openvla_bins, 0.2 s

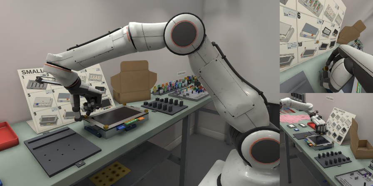R -247 116 763, 4 96 29, 27 -29 92, 13, tips 24 43 155, 25 90 157, 9 63 99, -14 58 86, -31 57 78. Base. Camera 339, -2 -97 -25

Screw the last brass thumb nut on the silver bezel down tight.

128 128 129 127 67 112 23 128 128 128 128 128 128 127 128 130 128 128 129 128 127 132 128 128 128
